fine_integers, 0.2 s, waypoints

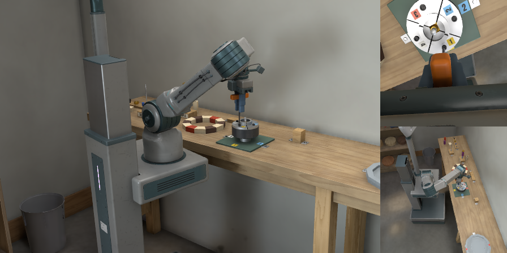R 385 -61 151, -1 1 -100, -19 -98 -1, 17. Base. Camera -892 -1448 720, 57 76 -32, 79 -61 -4
38497,-6058,15066,-31180,2962,171,1696,0,0,0

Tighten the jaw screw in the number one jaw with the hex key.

38522,-5972,14958,-30952,-4529,42,3,1,-1,-1
